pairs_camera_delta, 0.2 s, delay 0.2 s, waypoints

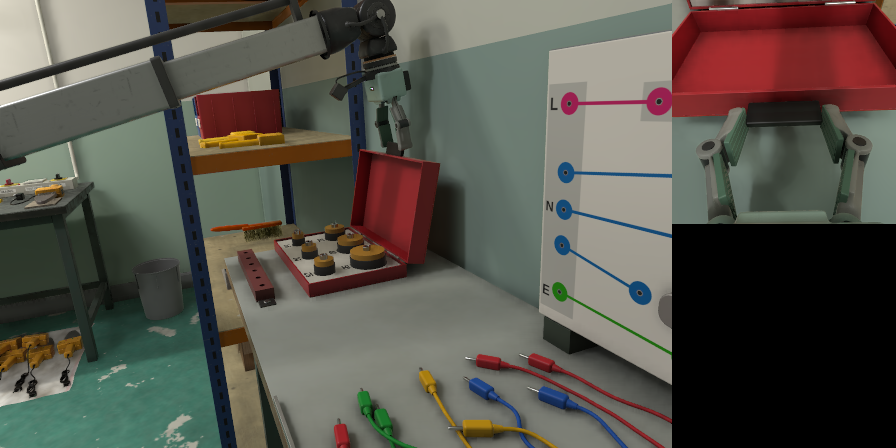R 116 -159 895, 23 92 31, -33 -22 92, 66. Camera 310, -8 -96 -26

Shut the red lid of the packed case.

position x=-8 y=-1 z=-2 grip=-10
